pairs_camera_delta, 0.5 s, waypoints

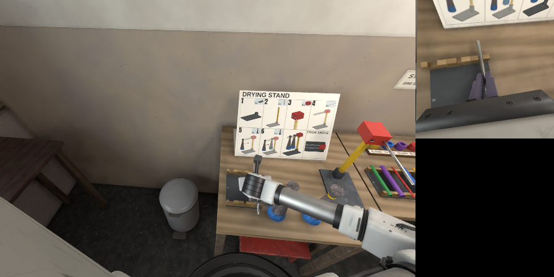R 193 176 751, 25 17 95, 97 -11 -23, 7. Base. Camera 686, 0 -70 -71

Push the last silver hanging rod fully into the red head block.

position x=+8 y=-97 z=-131 rotation rx=+0.4 ry=-0.7 rz=+1.1 grip=-7 | base forward=+0 left=+0 turn_left=+0.0
